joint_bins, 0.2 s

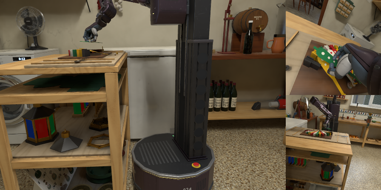R joints 110 28 -132 130 45 -81 151, 459 -99 924, 18 13 -98, 83 -56 7, 5, tips 15 26 90, 15 49 92, 5 36 58, -8 35 51, -17 33 47. Torso joints 652. Base. Camera 395 1126 944, -18 -95 -27, -98 19 -2

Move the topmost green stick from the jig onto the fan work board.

128 110 136 106 140 144 110 6 128 128 128 128 128 128 128 128 128 128 128 128 128 128 128 128 128 128 128
